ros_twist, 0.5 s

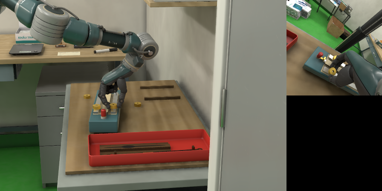R 480 -288 82, 0 0 -100, -99 14 0, 18, tips 15 30 124, 24 63 125, 7 63 125, -10 40 62, -21 40 56. Base. Camera 415 -1785 623, 10 94 -32, 99 -11 0

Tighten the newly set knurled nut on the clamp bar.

twist: {linear: {x: 0.000, y: -0.001, z: 0.001}, angular: {x: -0.01, y: 0.01, z: -1.93}}
gripper: {position: 0.003}
thumb: {thumb_x: 0.000, thumb_y: 0.002, thumb_z: 0.000}
index: {index_x: 0.000, index_y: -0.003, index_z: 0.000}
middle: {middle_x: 0.000, middle_y: 0.000, middle_z: 0.000}
ring: {ring_x: 0.000, ring_y: 0.002, ring_z: -0.006}
little: {little_x: -0.001, little_y: -0.001, little_z: -0.005}
cmd_vel: {linear: {x: 0.000, y: 0.000}, angular: {z: 0.000}}
